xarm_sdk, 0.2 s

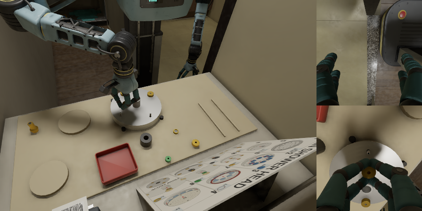R 375 -247 883, 0 -1 -100, -90 -44 0, 0, tips 19 -5 131, 19 7 131, -19 5 130, -19 -7 130. L 0 310 578, 0 0 -100, 0 -100 0, 112, tips 19 66 131, 19 -66 131, -19 -66 131, -19 66 131. Base. Camera 818 -359 1358, -60 33 -73, 41 91 8
right.set_servo_cartesian([375.5, -247.2, 882.8, 179.8, -0.5, -63.8])
right.set_gripper_position(0)
right.move_thumb(19.3, -5.2, 131.0)
right.move_index(18.6, 6.7, 131.3)
right.move_middle(-18.6, 5.3, 130.1)
right.move_ring(-18.6, -7.2, 130.2)
left.set_servo_cartesian([-0.2, 310.0, 577.7, -180.0, 0.1, 0.0])
left.set_gripper_position(850)
left.move_thumb(18.6, 66.1, 131.0)
left.move_index(18.6, -66.1, 131.0)
left.move_middle(-18.6, -66.1, 131.0)
left.move_ring(-18.6, 66.1, 131.0)
base.move(0.0, 0.0, 0.0)

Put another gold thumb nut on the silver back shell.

right.set_servo_cartesian([382.2, -260.9, 882.0, 179.9, 0.0, -60.8])
right.set_gripper_position(3)
right.move_thumb(19.0, 0.9, 128.5)
right.move_index(18.6, -3.6, 126.8)
right.move_middle(-18.6, -1.3, 127.0)
right.move_ring(-18.6, -0.3, 127.5)
base.move(0.1, 0.1, 0.0)
